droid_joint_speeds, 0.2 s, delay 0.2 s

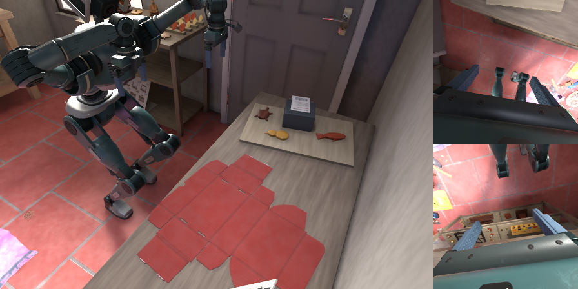R joints 135 48 -98 121 -51 97 -107, 311 -164 220, 0 0 -100, 0 100 0, 110. L joints 128 27 -107 79 -58 98 -131, 486 142 235, 0 0 -100, 0 -100 0, 110. Torso joints 249. Base. Camera 995 -838 742, -34 67 -66, 89 46 2

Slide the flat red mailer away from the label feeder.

[0.01, 0.00, 0.00, 0.01, 0.01, 0.00, 0.01, 0.00, 0.01, 0.01, 0.00, 0.02, 0.00, 0.00, 0.01, 0.00, 0.000, 0.089, -0.151, -0.02]
